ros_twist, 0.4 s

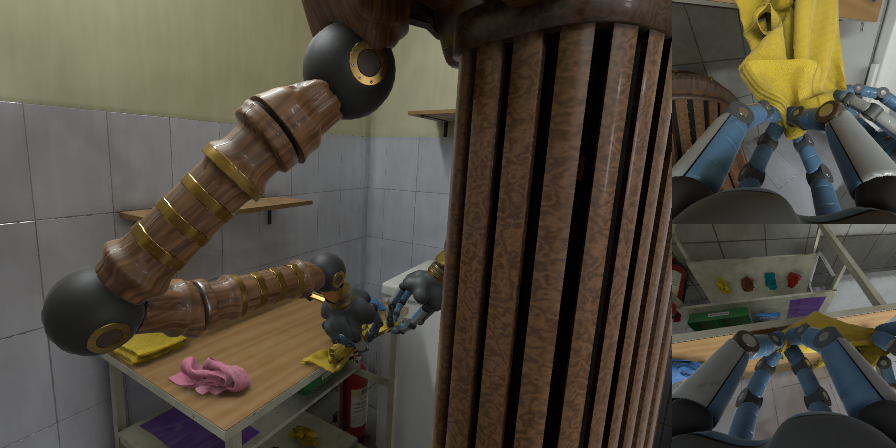R 389 -151 128, 40 38 -83, 29 81 51, 2, tips 0 -9 179, 15 0 180, 0 12 179, -15 0 179. L 348 -2 138, 28 -56 -78, 83 -27 49, 4, tips 0 12 177, 13 0 177, -1 -11 179, -15 1 179. Base. Camera -384 561 592, 82 -54 -17, -54 -84 3

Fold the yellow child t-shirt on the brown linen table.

right_twist: {linear: {x: 0.000, y: 0.000, z: 0.000}, angular: {x: 0.00, y: 0.00, z: 0.00}}
right_gripper: {position: 0.000}
right_thumb: {thumb_x: 0.000, thumb_y: 0.000, thumb_z: 0.000}
right_index: {index_x: 0.000, index_y: 0.000, index_z: 0.000}
right_middle: {middle_x: 0.000, middle_y: 0.000, middle_z: 0.000}
right_ring: {ring_x: 0.000, ring_y: 0.000, ring_z: 0.000}
left_twist: {linear: {x: 0.000, y: 0.000, z: 0.000}, angular: {x: 0.00, y: 0.00, z: 0.00}}
left_gripper: {position: 0.000}
left_thumb: {thumb_x: 0.000, thumb_y: 0.000, thumb_z: 0.000}
left_index: {index_x: 0.000, index_y: 0.000, index_z: 0.000}
left_middle: {middle_x: 0.000, middle_y: 0.000, middle_z: 0.000}
left_ring: {ring_x: 0.000, ring_y: 0.000, ring_z: 0.000}
cmd_vel: {linear: {x: 0.010, y: 0.050}, angular: {z: -0.076}}
